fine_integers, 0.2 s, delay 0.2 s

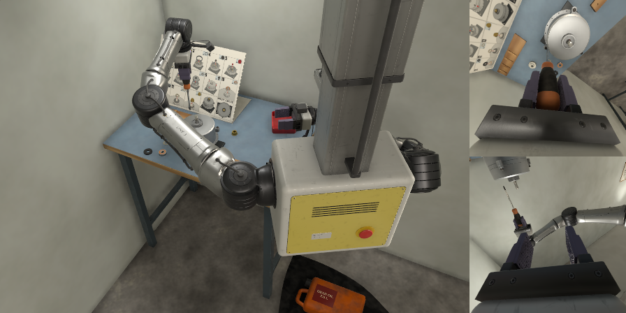R 452 63 1008, -3 100 0, -100 -3 0, 56. L 627 387 1114, 0 0 -100, -100 7 0, 29. Base. Camera -668 272 1922, 72 -3 -69, -8 -100 -4
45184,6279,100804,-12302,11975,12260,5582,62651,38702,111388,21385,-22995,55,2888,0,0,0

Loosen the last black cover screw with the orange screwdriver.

45177,6275,100807,-12293,11969,12261,5582,61559,36923,112098,9668,-29875,43,2296,-6,0,-2
